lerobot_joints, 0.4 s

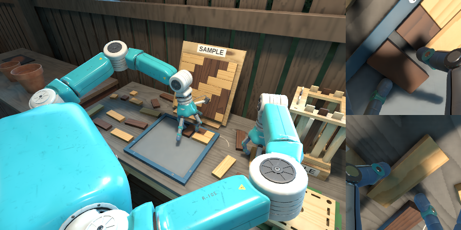R joints 97 46 -82 65 100 -88 -82, 600 -226 31, 0 0 -100, -51 86 0, 42, tips 0 -28 123, 96 0 108, 0 28 123, -96 0 108. L joints 110 38 -92 88 -71 65 -2, 504 30 36, 7 -20 -98, 32 -92 21, 43, tips 0 28 123, 96 0 109, 0 -28 123, -94 0 111. Torso joints 292. Base. Camera 84 -448 588, 45 65 -60, 81 -59 -4
{"right_j1.pos": 96.9, "right_j2.pos": 45.8, "right_j3.pos": -81.5, "right_j4.pos": 64.9, "right_j5.pos": 100.2, "right_j6.pos": -88.1, "right_j7.pos": -81.7, "right_grip.pos": 34, "right_thumb_x.pos": 0.0, "right_thumb_y.pos": -28.2, "right_thumb_z.pos": 122.9, "right_index_x.pos": 96.4, "right_index_y.pos": 0.0, "right_index_z.pos": 108.3, "right_middle_x.pos": 0.0, "right_middle_y.pos": 27.7, "right_middle_z.pos": 123.1, "right_ring_x.pos": -96.3, "right_ring_y.pos": 0.0, "right_ring_z.pos": 108.0, "left_j1.pos": 109.5, "left_j2.pos": 38.1, "left_j3.pos": -92.3, "left_j4.pos": 88.3, "left_j5.pos": -70.7, "left_j6.pos": 64.7, "left_j7.pos": -2.0, "left_grip.pos": 34, "left_thumb_x.pos": 0.0, "left_thumb_y.pos": 28.2, "left_thumb_z.pos": 123.4, "left_index_x.pos": 96.1, "left_index_y.pos": 0.0, "left_index_z.pos": 108.7, "left_middle_x.pos": 0.0, "left_middle_y.pos": -28.4, "left_middle_z.pos": 123.4, "left_ring_x.pos": -93.6, "left_ring_y.pos": 0.0, "left_ring_z.pos": 110.9, "t1.pos": 291.9, "forward.pos": 0.0, "left.pos": 0.0, "turn_left.pos": 0.0}

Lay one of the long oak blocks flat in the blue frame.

{"right_j1.pos": 95.3, "right_j2.pos": 45.6, "right_j3.pos": -81.6, "right_j4.pos": 65.4, "right_j5.pos": 99.3, "right_j6.pos": -86.6, "right_j7.pos": -81.4, "right_grip.pos": 22, "right_thumb_x.pos": 0.0, "right_thumb_y.pos": -20.5, "right_thumb_z.pos": 122.9, "right_index_x.pos": 96.7, "right_index_y.pos": 0.0, "right_index_z.pos": 108.7, "right_middle_x.pos": 0.0, "right_middle_y.pos": 19.1, "right_middle_z.pos": 123.2, "right_ring_x.pos": -96.4, "right_ring_y.pos": 0.0, "right_ring_z.pos": 107.9, "left_j1.pos": 109.6, "left_j2.pos": 36.0, "left_j3.pos": -92.0, "left_j4.pos": 85.7, "left_j5.pos": -70.4, "left_j6.pos": 65.3, "left_j7.pos": -2.4, "left_grip.pos": 34, "left_thumb_x.pos": 0.0, "left_thumb_y.pos": 27.5, "left_thumb_z.pos": 123.5, "left_index_x.pos": 96.3, "left_index_y.pos": 0.0, "left_index_z.pos": 108.6, "left_middle_x.pos": 0.0, "left_middle_y.pos": -28.7, "left_middle_z.pos": 123.4, "left_ring_x.pos": -95.6, "left_ring_y.pos": 0.0, "left_ring_z.pos": 108.9, "t1.pos": 292.0, "forward.pos": -0.1, "left.pos": 0.0, "turn_left.pos": 0.0}
